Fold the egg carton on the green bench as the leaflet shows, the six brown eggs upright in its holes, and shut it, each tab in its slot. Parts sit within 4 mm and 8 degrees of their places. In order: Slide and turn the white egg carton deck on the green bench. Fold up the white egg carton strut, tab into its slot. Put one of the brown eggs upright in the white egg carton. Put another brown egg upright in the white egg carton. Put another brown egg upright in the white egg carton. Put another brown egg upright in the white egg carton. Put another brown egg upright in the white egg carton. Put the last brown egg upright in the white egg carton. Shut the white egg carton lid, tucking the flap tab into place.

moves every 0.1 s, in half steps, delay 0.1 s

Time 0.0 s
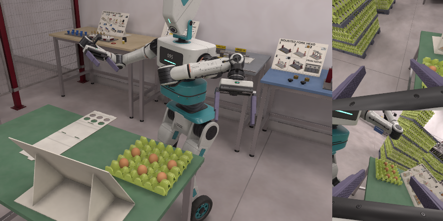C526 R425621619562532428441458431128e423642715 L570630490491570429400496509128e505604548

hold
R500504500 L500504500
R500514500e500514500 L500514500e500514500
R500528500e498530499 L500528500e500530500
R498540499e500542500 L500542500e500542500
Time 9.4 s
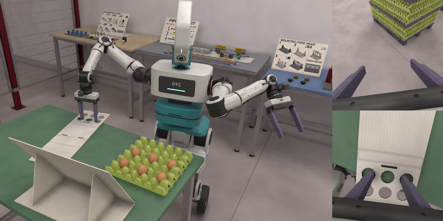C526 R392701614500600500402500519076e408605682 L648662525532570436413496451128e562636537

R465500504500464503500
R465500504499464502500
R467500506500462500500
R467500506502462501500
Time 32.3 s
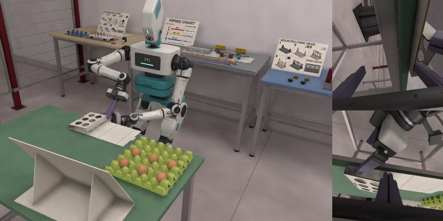C526 R419697614467570436589500455002e383648705 L395717619413501451499400499128e520713686

hold
R490506503
R489506505
R490508503
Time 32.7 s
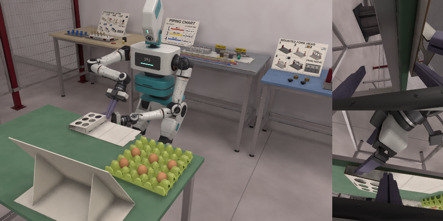C526 R418697614467570436589500455002e382648705 L395717619413501451499400499128e520713686

hold
hold
hold
R494512501
R494518501
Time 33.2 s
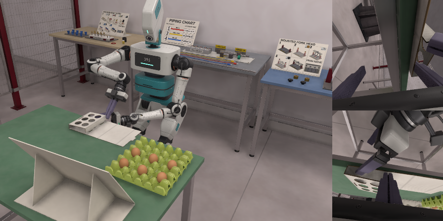C526 R418697615467570436589501455002e382648705 L395717619413501451499400499128e520713686

R494520501
R494520501
hold
hold
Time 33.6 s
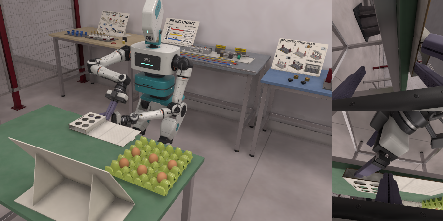C526 R418700615467570436589501455002e382649705 L395717619413501451499400500128e520713686

R497508500501500498511
R500500500500500500500
hold
hold
L504518498503500495500
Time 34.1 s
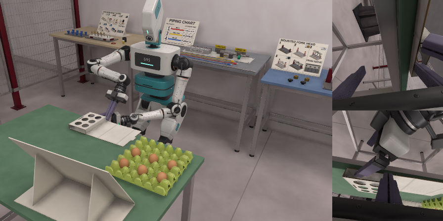C526 R418700615467570436589501455007e382649705 L395717619413501451499400500128e520713686

R500500500 L503508500502500497500
R505490511 L501498498501500498500
R510476524 L503490502500500500500
R510464541500508493500 L526490516
